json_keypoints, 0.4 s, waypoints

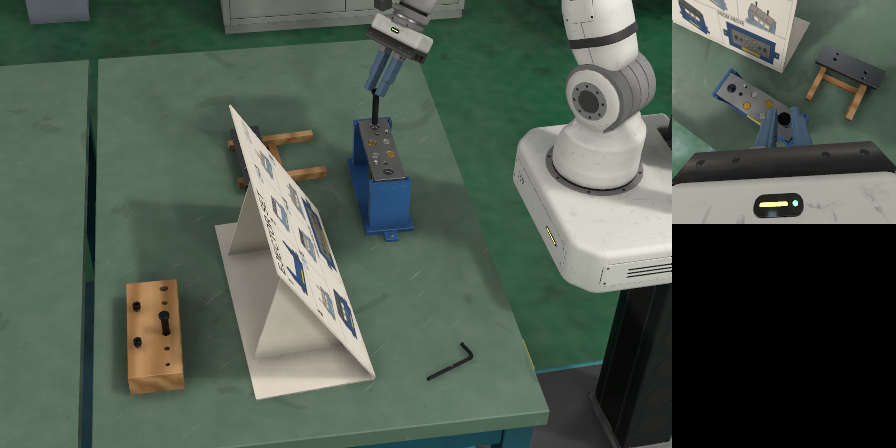R 385 -257 1041, 49 33 -81, 56 -83 0, 16. Base. Camera 807 1393 2195, -16 -74 -66, -98 20 1
{"arm": {"points": [326.2, -297.0, 1137.9, 374.8, -242.0, 1041.2, 395.1, -272.2, 1041.1]}, "base": [0.0, 0.0, 0.000]}

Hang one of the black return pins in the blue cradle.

{"arm": {"points": [325.9, -298.7, 1118.9, 379.2, -250.5, 1022.2, 390.3, -267.1, 1022.2]}, "base": [-0.1, 0.0, 0.000]}
